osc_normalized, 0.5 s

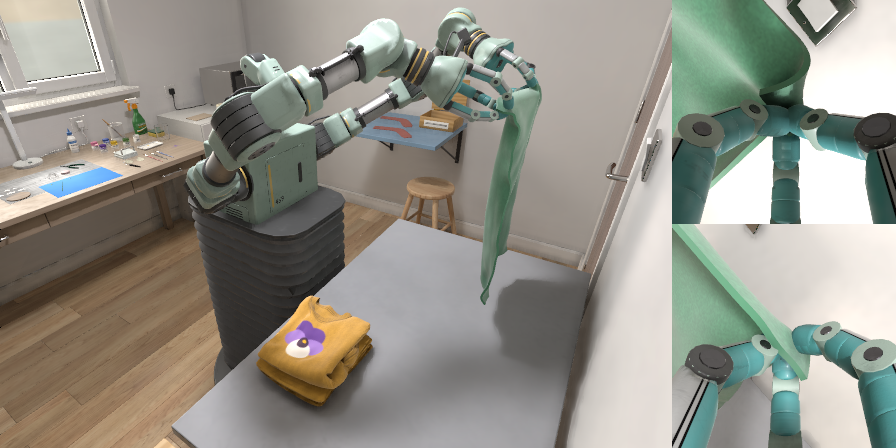R 642 -3 1301, 83 36 -42, 44 -89 10, 0, tips 0 -5 147, 11 7 146, -4 4 148. L 641 225 1302, 86 -27 -44, 38 90 19, 1, tips 0 9 144, 5 0 141, -10 -4 143. Base. Camera 819 -759 1483, -51 70 -50, 82 58 -2

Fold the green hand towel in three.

[0.000, 0.000, 0.000, 0.000, 0.000, 0.000, 0.49, 0.000, 0.000, 0.000, 0.000, 0.000, 0.000, 0.000, 0.000, 0.000, 0.000, 0.000, 0.000, 0.000, 0.000, 0.000, 0.82, 0.000, 0.000, 0.000, 0.000, 0.000, 0.000, 0.000, 0.000, 0.000, 0.000, 0.000, 0.000]
